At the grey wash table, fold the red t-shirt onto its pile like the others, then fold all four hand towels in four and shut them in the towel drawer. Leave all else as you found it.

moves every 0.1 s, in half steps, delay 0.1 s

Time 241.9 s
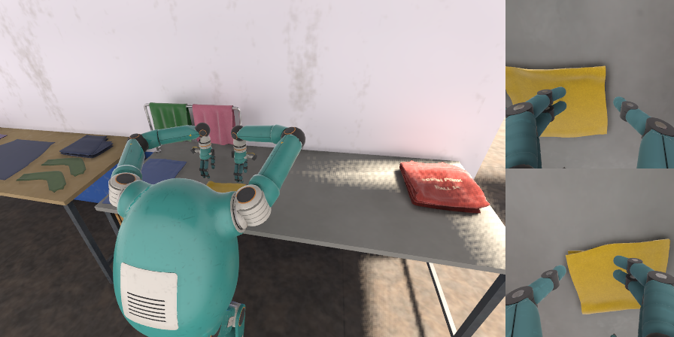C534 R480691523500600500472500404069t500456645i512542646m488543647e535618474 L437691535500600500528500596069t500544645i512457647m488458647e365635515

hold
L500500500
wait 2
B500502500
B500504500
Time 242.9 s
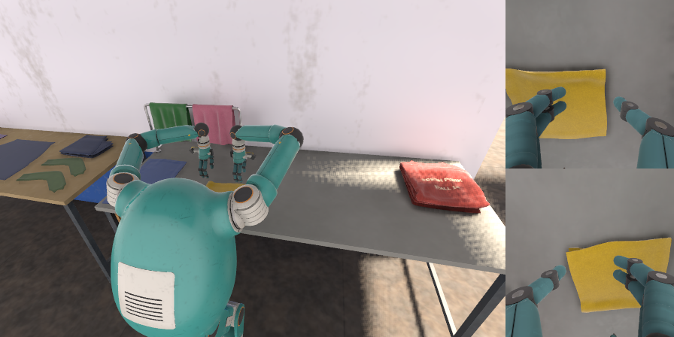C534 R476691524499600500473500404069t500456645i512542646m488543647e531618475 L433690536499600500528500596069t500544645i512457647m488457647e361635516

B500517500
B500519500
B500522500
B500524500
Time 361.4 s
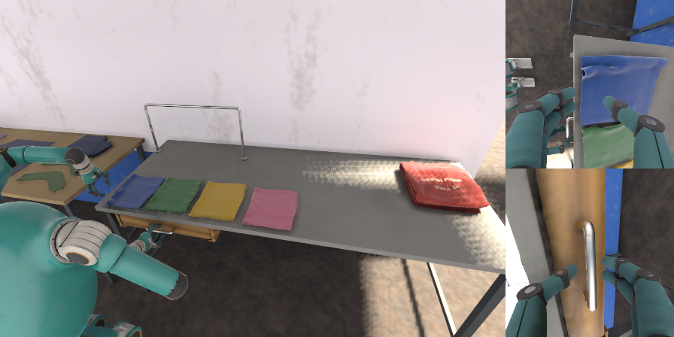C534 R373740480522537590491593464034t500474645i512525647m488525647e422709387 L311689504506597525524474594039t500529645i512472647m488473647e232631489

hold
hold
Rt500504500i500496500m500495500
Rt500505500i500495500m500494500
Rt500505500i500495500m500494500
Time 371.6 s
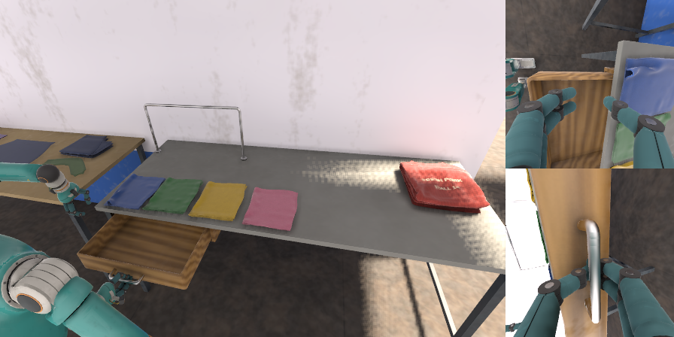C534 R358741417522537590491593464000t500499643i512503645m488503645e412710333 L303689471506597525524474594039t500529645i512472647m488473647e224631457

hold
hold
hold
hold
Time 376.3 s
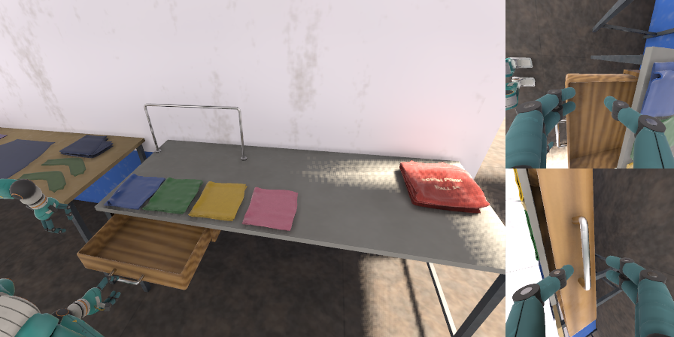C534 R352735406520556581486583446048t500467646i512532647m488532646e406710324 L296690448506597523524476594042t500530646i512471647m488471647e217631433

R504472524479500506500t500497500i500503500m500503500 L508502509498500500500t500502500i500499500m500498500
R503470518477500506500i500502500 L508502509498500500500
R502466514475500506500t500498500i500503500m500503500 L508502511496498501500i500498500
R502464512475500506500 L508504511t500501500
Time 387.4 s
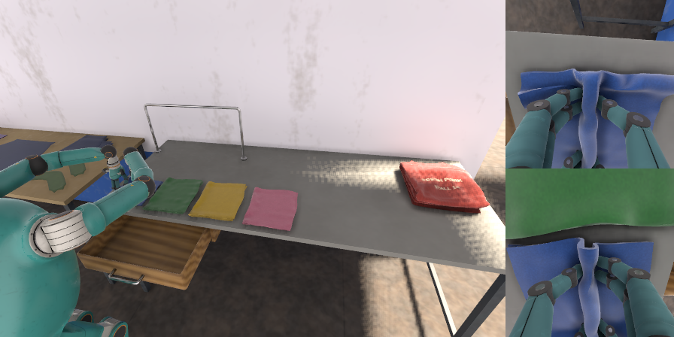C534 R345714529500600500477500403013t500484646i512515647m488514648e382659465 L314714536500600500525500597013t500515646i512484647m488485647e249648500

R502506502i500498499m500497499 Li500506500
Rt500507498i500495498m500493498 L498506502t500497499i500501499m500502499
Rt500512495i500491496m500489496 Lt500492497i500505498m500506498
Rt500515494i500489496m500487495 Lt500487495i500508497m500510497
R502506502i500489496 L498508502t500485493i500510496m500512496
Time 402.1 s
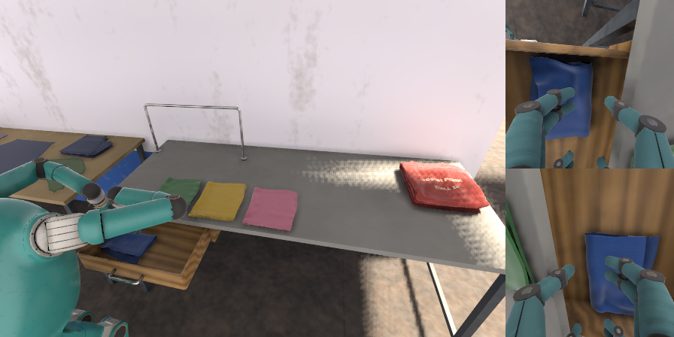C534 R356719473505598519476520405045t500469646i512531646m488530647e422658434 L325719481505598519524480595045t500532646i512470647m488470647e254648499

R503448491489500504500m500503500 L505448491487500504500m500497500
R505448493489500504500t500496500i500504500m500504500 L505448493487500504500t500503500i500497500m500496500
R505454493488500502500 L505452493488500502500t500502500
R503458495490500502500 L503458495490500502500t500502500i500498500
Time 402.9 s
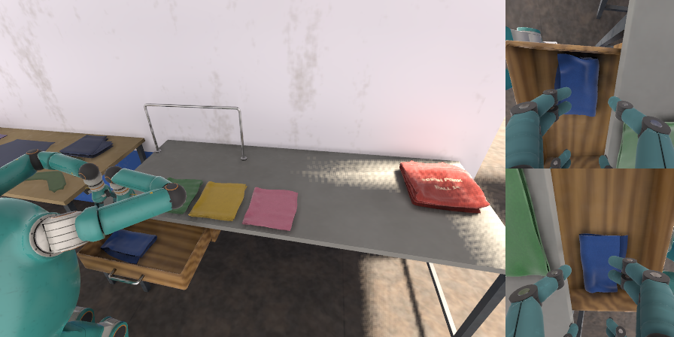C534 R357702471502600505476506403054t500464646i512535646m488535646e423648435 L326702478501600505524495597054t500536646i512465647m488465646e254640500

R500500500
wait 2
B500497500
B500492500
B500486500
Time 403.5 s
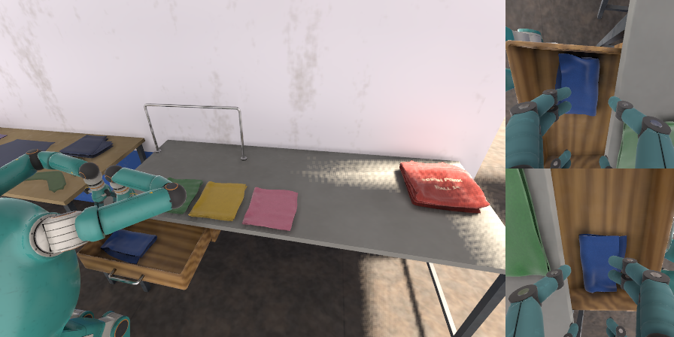C534 R358702470502600505476506403054t500464646i512535646m488535646e425648434 L327702478502600505524495597054t500536646i512465647m488465646e256640499

B500481500
L502500500 B500477500
B500473500
B500470500
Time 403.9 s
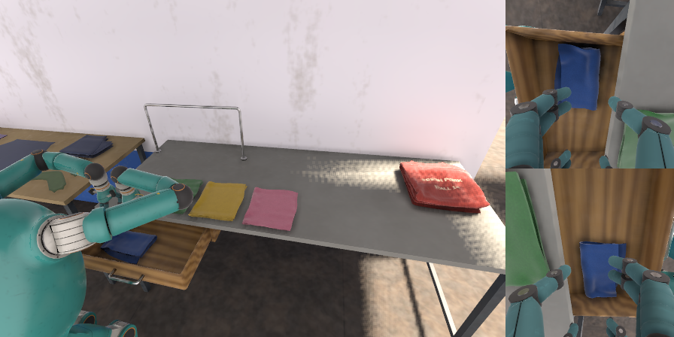C534 R368702468502600505476506403054t500464646i512535646m488535646e434648432 L337702475501600505524495597054t500536646i512465647m488465646e265640497

B501467500
B501465500
B500465500
B500465500
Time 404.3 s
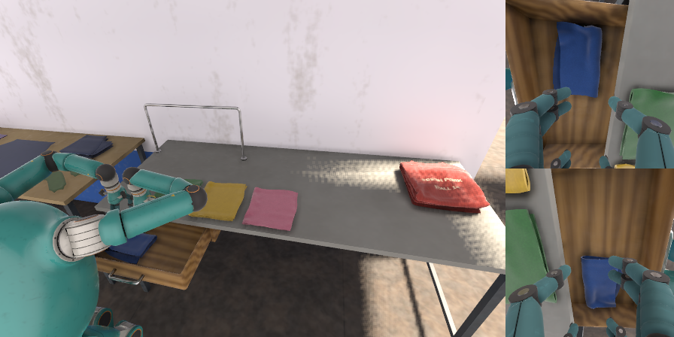C534 R381702465502600505476506403054t500464646i512535646m488535646e449648428 L350702472501600505524495597054t500536646i512465647m488465646e280640493

B501466500
B501468500
B500470500
B500473500
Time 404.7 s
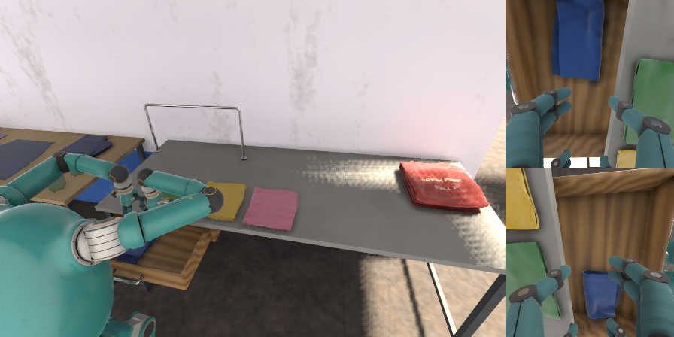C534 R397702461502600505476505403054t500464646i512535646m488535646e463648425 L366702469501600505524495597054t500536646i512465647m488465646e294640490

B500478500
B500483500
B500488500
B500493500
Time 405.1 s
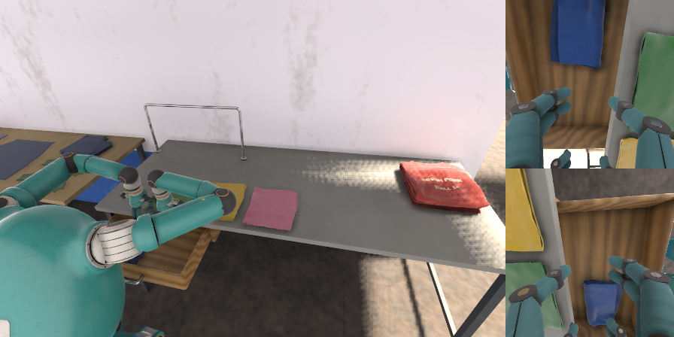C534 R405702459502600505476506403054t500464646i512535646m488535646e471648423 L374702467501600505524495597054t500536646i512465647m488465646e302640488

hold
hold
hold
hold
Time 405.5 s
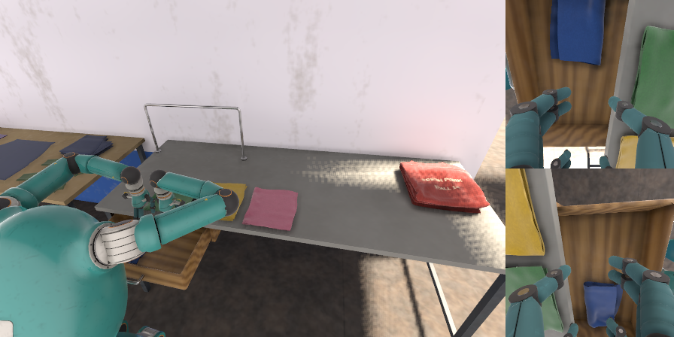C534 R406702459502600505476506403054t500464646i512535646m488535646e471648423 L375702466501600505524495597054t500536646i512465647m488465646e302640488

hold
hold
hold
R500496510i500501500m500501500 L498496511t500501500i500499500m500499500
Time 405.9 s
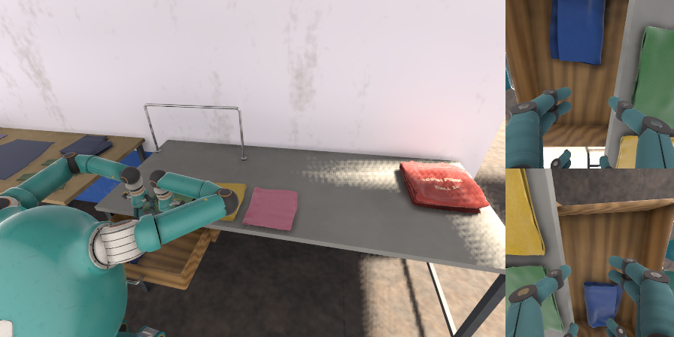C534 R406702459502600505476506403054t500464646i512535646m488535646e471648423 L375702466501600505524495597054t500536645i512465647m488465646e302640488

R498490525t500498500i500502500m500502500 L496490525t500502500i500498500m500498500
R496484545498500500500 L494484546498500500500
R495480562t500497500i500503500m500503500 L493480562t500503500i500497500m500497500
R495480576498500500500 L491480577496500501500
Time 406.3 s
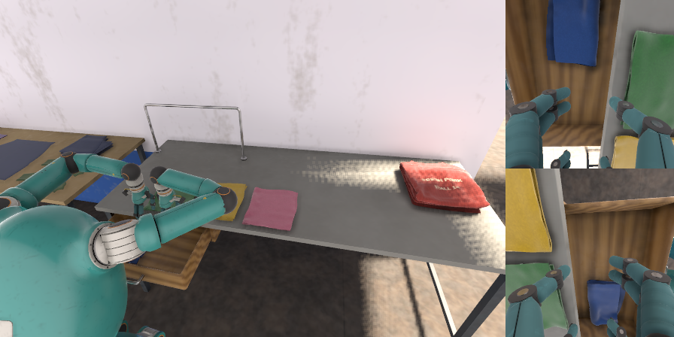C534 R405699466501600504476505403057t500462646i512536646m488536646e468647428 L374699474501600504524496597057t500538645i512464647m488464646e299639488

R494482582496500501500t500497500i500504500m500504500 L492482583t500503500i500496500m500496500
R494488584 L490488585498500500500
R496492584498500500500t500497500i500503500m500503500 L492494585498500500500t500503500i500497500m500497500
R497498586 L494498584t500502500
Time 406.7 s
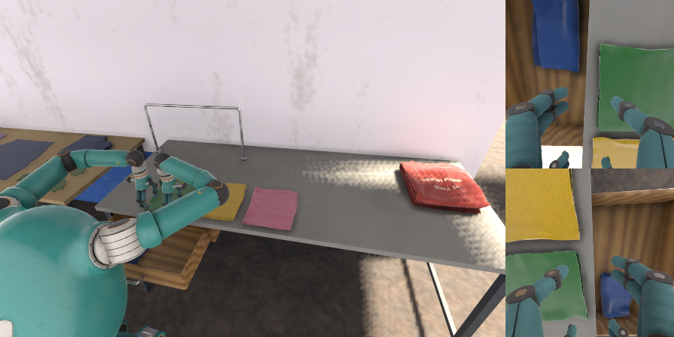C534 R404696486501600501476501403064t500459646i512540646m488540646e459647438 L372696494501600502524498597064t500541645i512460647m488460646e296638488

R497502586t500498500i500502500m500502500 L494502584498500500500t500502500i500498500m500498500
R497508586500500500500 L497508586
R498512584t500498500i500502500m500502500 L496514584t500502500i500498500m500498500
R500516579 L498518580
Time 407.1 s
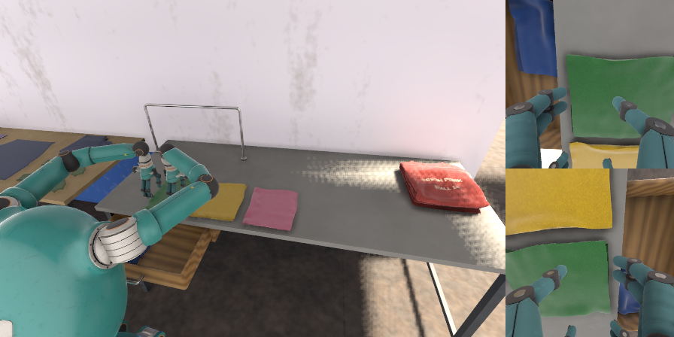C534 R403697505500600499476499403068t500457646i512542646m488542646e448647447 L371697513500600500524500597068t500543645i512458647m488458646e300639488

R500516571 L498518569500500500500
R501516551 L499514551
R499510531502500500500 L501510530
R500504514 L502504514
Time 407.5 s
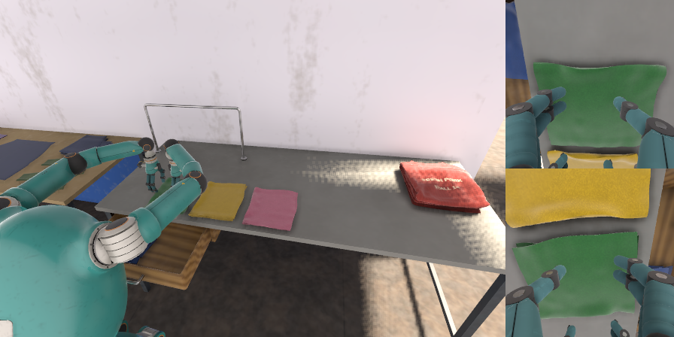C534 R403700517500600500476500403069t500456646i512543646m488543646e438647452 L371701525500600499525501597069t500544645i512457647m488457646e306641487

hold
R500500500 L500500500
R500500500500500500500
hold
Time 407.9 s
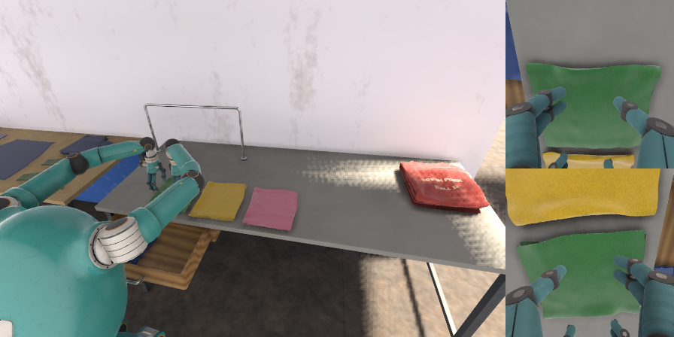C534 R403700518500600500476500403069t500456646i512543646m488543646e438647452 L371701526500600500525500597069t500544645i512457647m488457646e306641487

R500502500 L500500500500498500500
R500506502500498500500 L502504500
R501510506500496500500 L504512499500496500500
R504518510500494500500 L504520501500494500500
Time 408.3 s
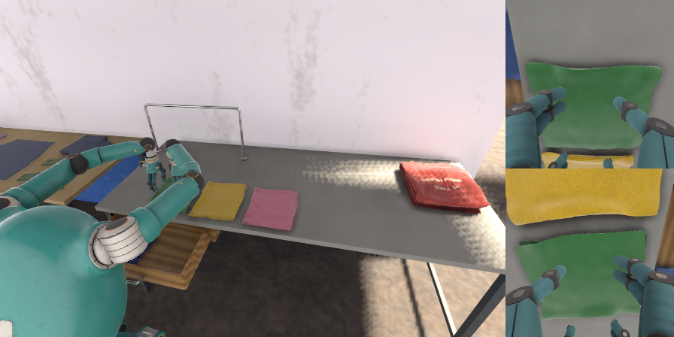C534 R403702519500600500478500402069t500456646i512543646m488543646e437648452 L371702526500600500522500598069t500544645i512457647m488457646e306641487

R504526511500492500500 L506526501500492500500
R502530510500492500500 L504530499500492500500
R501530506 L502530500
R500530502500498500500 L500530500500498500500
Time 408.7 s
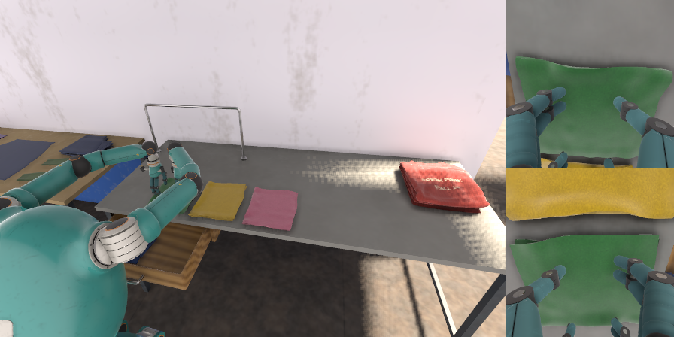C534 R404709520500600500482500402069t500456646i512543646m488543646e435650453 L372709526500600500518500598069t500544645i512457647m488457646e308645487

R500530500 L500530500
R500524500e502504498 L500522500
R500516500 L500514500
L500508500
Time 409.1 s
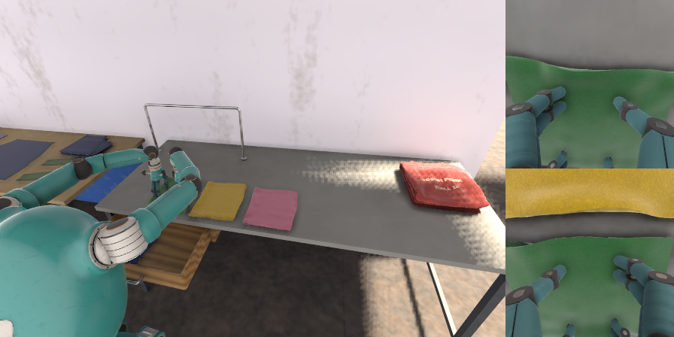C534 R404713520500600500482500402069t500456646i512543646m488543646e435652453 L372713526500600500517500598069t500544645i512457647m488457646e308647486

hold
L500500500
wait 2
R502504500 L500502500
R502506500 L500506500
R500506500 L500508500
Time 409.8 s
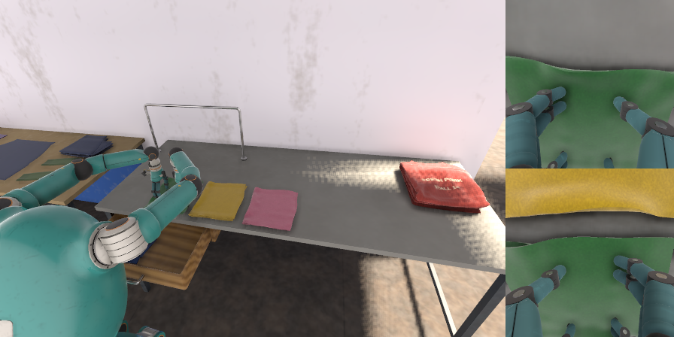C534 R404714520500600500482500402069t500456646i512543646m488543646e435653453 L372714526500600500517500598069t500544645i512457647m488457646e308648486

R498506500 L500506500
R500506500 L500506500
R500506500 L500506500
L500506500
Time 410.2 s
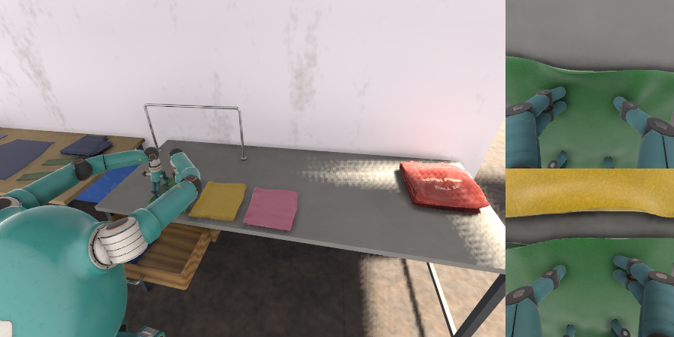C534 R404715520500600500482500402069t500456646i512543646m488543646e435653453 L372714526500600500517500598070t500544645i512457646m488457646e309648486

Ri500500501 L500508500
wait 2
Rt500504500i500496500m500496500 Lt500496500i500504500m500504500
R500506502t500505500i500495500m500495500 L500506500t500495500i500505500m500505500
Lt500495500
Rt500505500i500495500m500495500 Lt500495500i500505500m500505500
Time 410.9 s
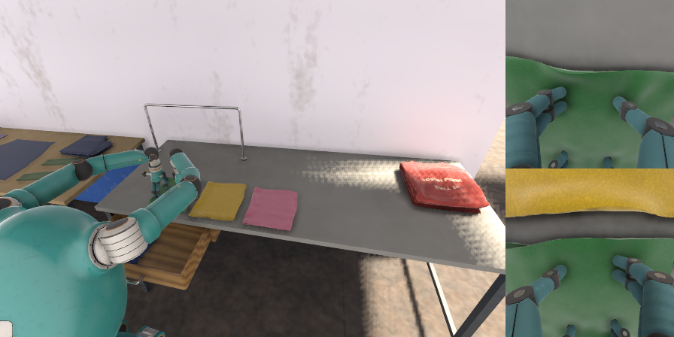C534 R404715520500600499482499402064t500459646i512540647m488540646e434653453 L372714525500600500518500598064t500541645i512460646m488460646e309648486

Rt500505500i500495500m500495500 Lt500495500i500505500m500505500
Rt500505500i500495500m500495500 Lt500495500
Rt500505500i500495500m500495500 Lt500495500i500505500m500505500
Rt500505500i500495500m500495500 Lt500495500
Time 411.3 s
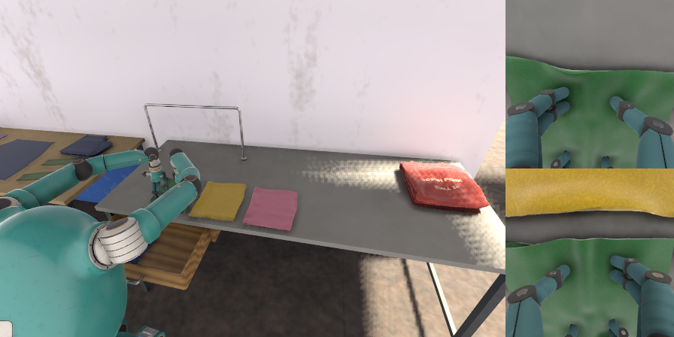C534 R404715520500600499482499402056t500463646i512536646m488536646e434653453 L372714525500600500517500598057t500537645i512463646m488464646e309648486

Rt500505500i500495500m500495500 Lt500495500i500505500m500505500
Rt500505500i500495500m500495500 Lt500495500i500505500
Rt500505500i500495500m500495500 L498508502t500495500m500504501
Rt500505500i500495500m500495500 Lt500495500i500504501m500504501
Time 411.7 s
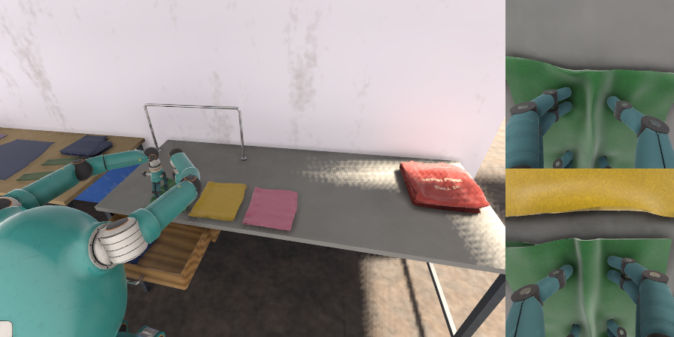C534 R404715520500600500483500402046t500468646i512532646m488532646e434653453 L372714526501600500517500598048t500533646i512467646m488467646e309648486

Rt500505500i500495500m500495500 Lt500495500i500504500m500504500
Rt500506500i500495500 Lt500495500i500504500m500505500
R502508500t500506500i500495500m500496500 Lt500495500i500505500m500505500
Rt500506500i500495500m500496500 L500506502t500495500m500505500
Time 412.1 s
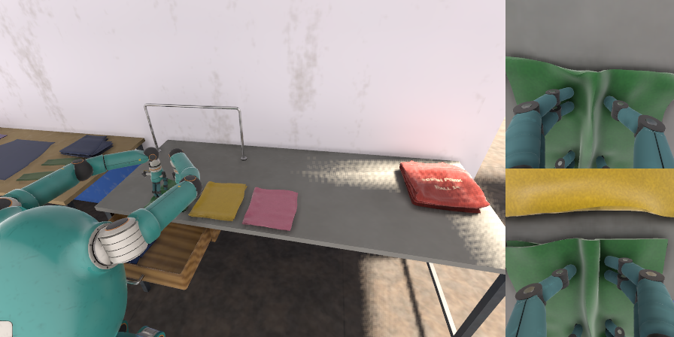C534 R404715520500600500483500402037t500474646i512528646m488528646e434653453 L372714526501600500517500598040t500528646i512470646m488471647e309648486

Rt500506499i500495500m500496500 Lt500495500i500504500m500505500
R500506502t500506499m500496500 Lt500495500i500504500m500505500
Rt500505500i500496500m500496500 L498508500t500495500i500504500m500505500
Rt500504500i500496500m500496500 Lt500495500i500504500m500505500
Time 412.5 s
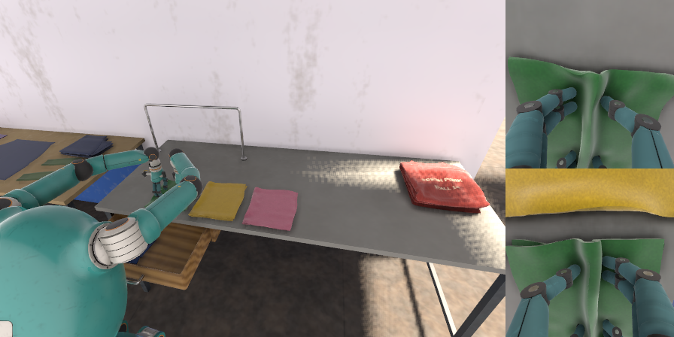C534 R404715520500600500482500402027t500480645i512524646m488524646e434653453 L372714526501600500518500598031t500523646i512474646m488475647e309648486

Rt500504500i500496500m500496500 Lt500495500i500504500m500505500
Rt500505500i500496500m500496500 Lt500495500i500504500m500505500
Ri500496500m500496500 Lt500494500i500504501m500505500
Rt500504500i500496500m500496500 Lt500494500i500504501m500505500
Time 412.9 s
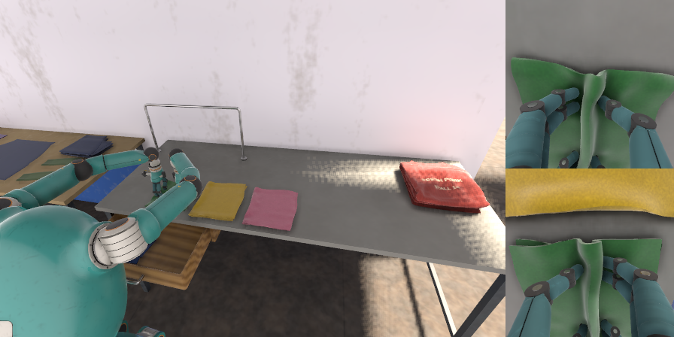C534 R404715520500600500482500402020t500484645i512521646m488521646e434653453 L372714525501600500517500598023t500519646i512478646m488479647e308648486

Rt500505500i500495500m500496500 Lt500494500i500504500m500505500
R502508502m500496500 L500508502t500494500i500506500m500506500
Rt500505500i500495500m500495500 Lt500494500i500506500m500506500
Rt500505500i500495500m500495500 Lt500496500m500506500
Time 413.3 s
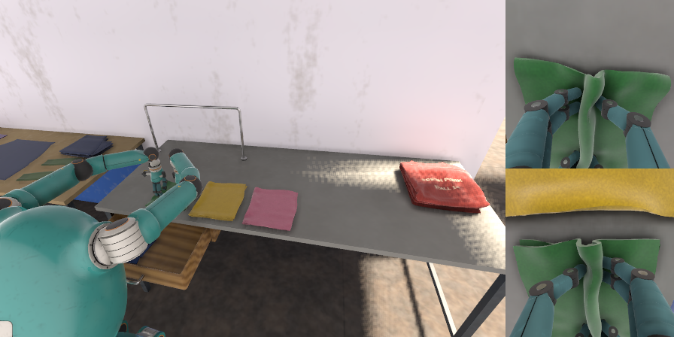C534 R404715520500600500483500402014t500487646i512519647m488519647e434653453 L372714526501600500517500598015t500513646i512481647m488482647e309648486

Rt500501500i500495500m500495500 L498508500t500499499i500507499m500507499
Ri500494500m500494500 Li500507499m500508499
R502508500t500500499i500499499m500493499 L498508502i500507499m500508499
R502506502m500493499 Li500507499m500508499
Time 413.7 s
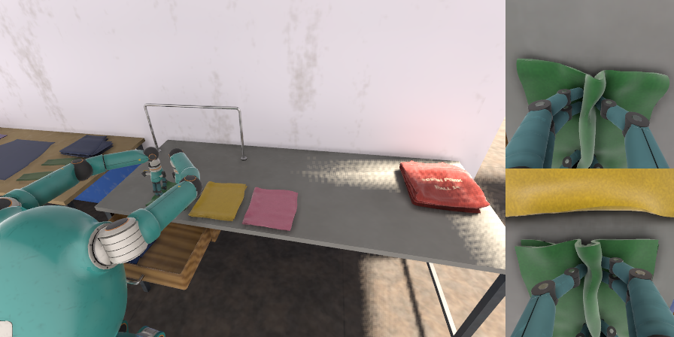C534 R403714520500600500483500402012t500487646i512516647m488516648e434653453 L372714525501600500518500598012t500514646i512485647m488486648e308648486

Rm500493499 Li500507499m500502499
Rt500504498i500497499m500496498 Lt500498499i500507499
Rt500509497i500493499m500493497 Lt500496498i500503498m500505498
Rt500513494i500489497m500489495 Lt500491497i500507497m500509497
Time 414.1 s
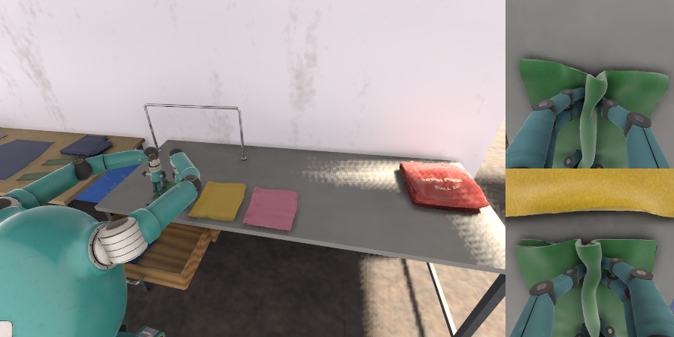C534 R404715520500600500483500402011t500487645i512516646m488514647e434653453 L372714526501600500518500598011t500515646i512487648m488487647e308648486

Rt500514494i500489497 Lt500487495i500510496m500513496
R502508500m500489496 Lt500485494i500512496m500513495
hold
hold
hold
Li500510496
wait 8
R502502500 L498504500
R502494500 L498496500
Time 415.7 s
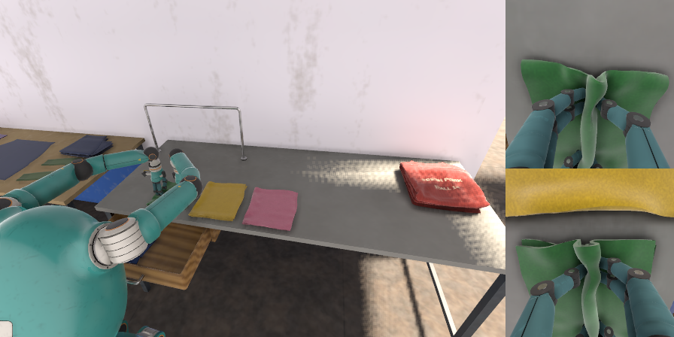C534 R404715520500600500483500402008t500489645i512514646m488513646e435653453 L372714526501600500518500598008t500513646i512488647m488489647e308648486

R500480502 L498482502
R500466500 L498468502
R502454498 L500456500500500502500
R502450498 L500450498
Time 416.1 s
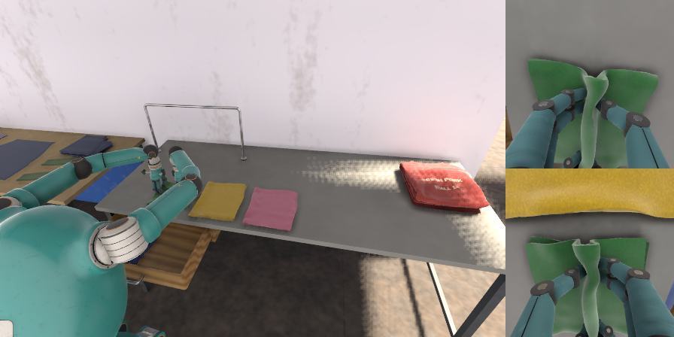C534 R404708520500600500483500402007t500489645i512513646m488513646e435650453 L372707526500600500518500598007t500513645i512489647m488489647e308644487

R500448498500502500500 L498450500
R500450498 L498452500500502500500
R499452496500502500500 L498456498
R497456494 L495456497
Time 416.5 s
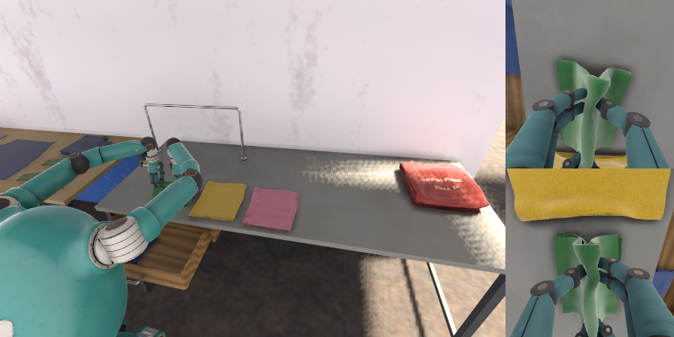C534 R403696519500600500481500402007t500489645i512513646m488513646e436644453 L372696526500600500519500598007t500513645i512489646m488489647e307639487

R490460490500502500500 L491458493500502500500
R485460482500504500500 L486460488500504500500
R478462477500506500500 L478462481500504500500
R475466472e506480499 L475466476498504500500
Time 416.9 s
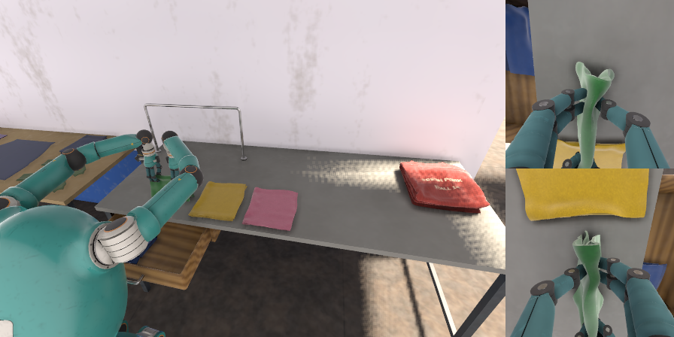C534 R400687516500600500479500402007t500489645i512513646m488513646e438641452 L369687523500600501521499598007t500513645i512489646m488489647e302634488

R475472474500504500500 L475472476498504500500
R477478476 L478478479500504500500
R483486483498502500500 L483486487
R490490490498502500500 L491490493
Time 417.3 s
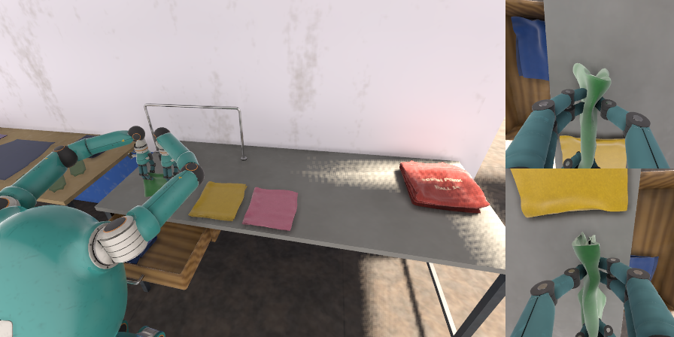C534 R396682511500600501477501403007t500489645i512513646m488513646e439638452 L364682519500600501523500597007t500513645i512489646m488489647e295631488

L497496496
hold
R500500500
hold
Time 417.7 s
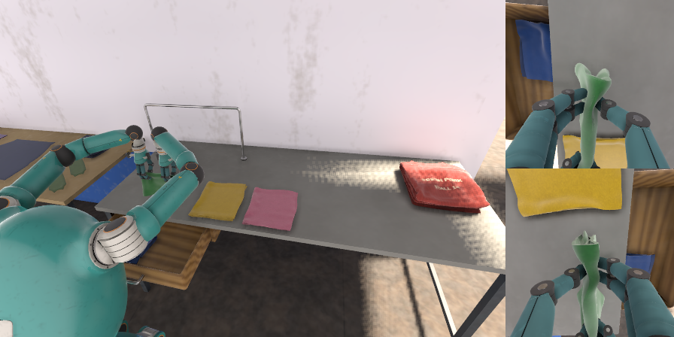C534 R395682510500600500476500403007t500489645i512513646m488513646e438638452 L364682518500600500523500597007t500513645i512489646m488489647e295631488

L498500500500502500500
hold
hold
hold
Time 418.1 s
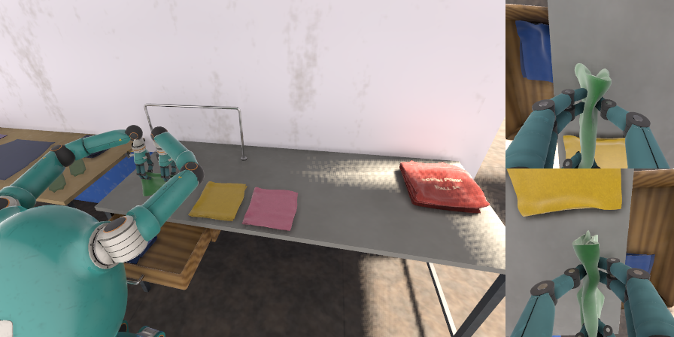C534 R395681510500600500476500403007t500489645i512513646m488513646e438638452 L364681518500600500524500597007t500513645i512489646m488489647e295631488

hold
hold
hold
hold
